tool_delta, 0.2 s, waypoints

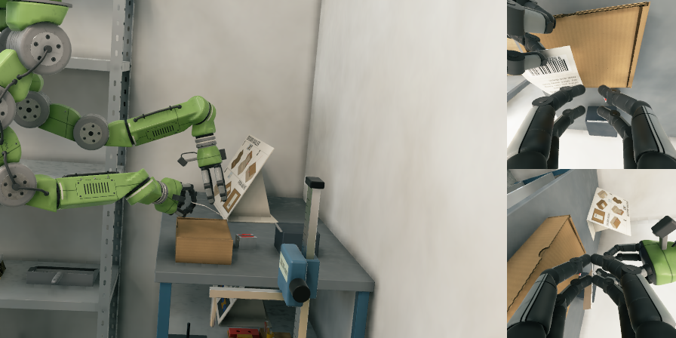R -154 389 1820, 42 29 86, 17 -96 24, 0, tips 18 -7 146, 18 6 146, -18 7 146, -18 -6 146. L -72 384 1879, 28 95 -11, 1 11 99, 18, tips 18 17 147, 18 -17 147, -18 -17 147, -18 17 146. Base. Camera 537, 1 15 99, 100 -8 0

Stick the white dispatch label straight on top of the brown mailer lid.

R501500500500500500500t500502499i500497498m500496499r500504498 L481482500504503536501t500500500i500500500m500500500r500500500 B500500500
